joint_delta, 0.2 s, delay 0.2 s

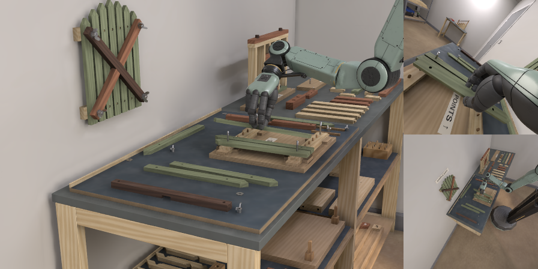R joints 16 15 86 53 -105 -88, 548 45 96, 4 25 -97, 9 96 25, 24, tips 20 35 148, 31 77 150, 8 77 149, -13 51 68. Torso joints 766. Base. Camera -33 1626 580, 43 -86 -29, -90 -44 -2

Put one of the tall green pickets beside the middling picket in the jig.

R484478503502492484485t502518495i499491498m500492497r500500500
